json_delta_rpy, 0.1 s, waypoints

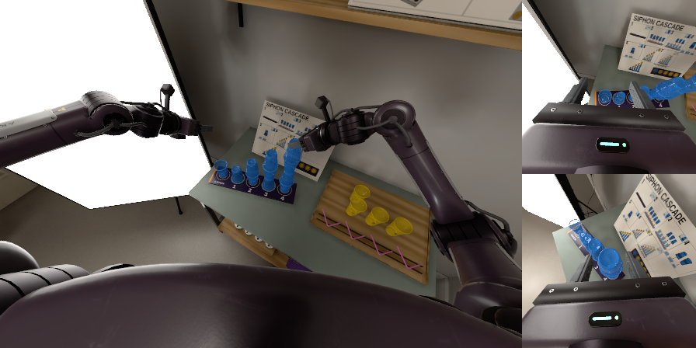R 576 -83 1129, 49 49 -72, 71 -71 0, 60. L 598 274 1148, 72 -22 -66, -29 -96 0, 78. Base. Camera 128 8 1564, 56 5 -83, 9 -100 0

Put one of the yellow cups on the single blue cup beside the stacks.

{"right": {"position": {"x": 0.0, "y": 0.0, "z": 14.0}, "rotation": {"roll": 0.0, "pitch": -0.1, "yaw": 0.3}}, "left": {"position": {"x": 0.0, "y": -0.4, "z": -0.2}, "rotation": {"roll": 0.0, "pitch": 0.2, "yaw": -0.2}}, "base": {"forward": 0.0, "left": -0.2, "turn_left": 0.0}}
